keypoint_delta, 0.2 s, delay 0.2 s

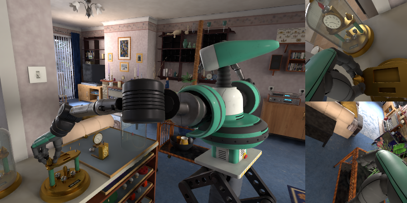R 400 50 1276, 1 100 0, -67 0 74, 96, tips 15 -12 123, 21 106 124, 4 106 125, -13 107 122, -28 104 102. L -375 374 574, 1 100 -1, 100 -1 -7, 15, tips 17 -32 124, 23 -61 125, 7 -63 125, -10 -40 63, -21 -39 57. Base. Camera 1332, 1 22 97, 100 -4 0

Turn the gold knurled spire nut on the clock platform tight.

R499500500t500500500 L498498499481500489519500511t499488496i499506499m499507498r500500495l500500496 B500500500
